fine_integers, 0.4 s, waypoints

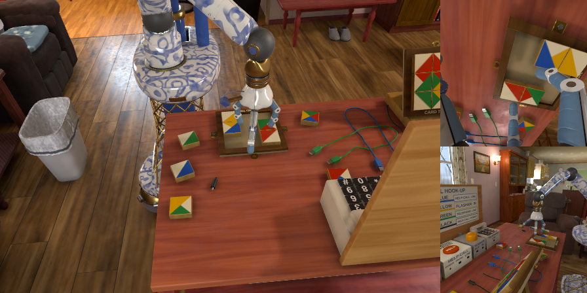R 479 270 855, 0 0 -100, -96 28 0, 126, tips 0 -112 126, 44 25 147, -44 25 147. Base. Camera 1139 129 1426, -72 4 -69, 10 99 -4
47900,27013,85519,18885,-25106,-33,12576,0,-11174,12646,4414,2507,14662,-4353,2487,14678,0,0,0

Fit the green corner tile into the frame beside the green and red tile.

45864,15544,85668,11533,-29142,36,12598,0,-11122,12652,4443,2505,14674,-4424,2499,14689,3,-1,-2
